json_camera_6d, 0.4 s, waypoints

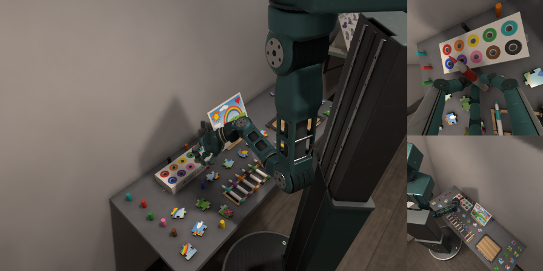R -8 98 1052, -39 63 67, 92 27 28, 13, tips 0 -13 151, 17 10 153, -10 6 151. Base. Camera 873, -7 -77 -64
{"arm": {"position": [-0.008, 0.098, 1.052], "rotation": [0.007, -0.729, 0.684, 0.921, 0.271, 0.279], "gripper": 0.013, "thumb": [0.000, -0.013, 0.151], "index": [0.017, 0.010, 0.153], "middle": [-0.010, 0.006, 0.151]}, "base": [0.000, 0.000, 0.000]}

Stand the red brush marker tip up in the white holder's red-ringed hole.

{"arm": {"position": [-0.108, 0.110, 1.048], "rotation": [-0.034, -0.859, 0.511, 0.704, 0.342, 0.622], "gripper": 0.000, "thumb": [0.000, -0.007, 0.149], "index": [-0.001, 0.002, 0.143], "middle": [-0.001, 0.006, 0.148]}, "base": [0.000, 0.000, 0.000]}
